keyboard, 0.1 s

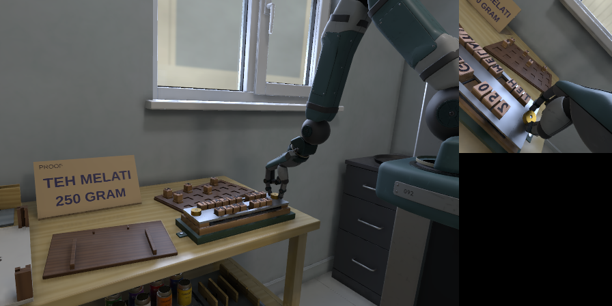R 157 298 884, 0 100 -1, -60 1 80, 10, tips 10 29 124, 20 64 126, 7 44 70. Base. Camera 365, 1 20 98, 100 -5 0

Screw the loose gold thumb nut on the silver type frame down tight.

> x10 thumb 1 0 0
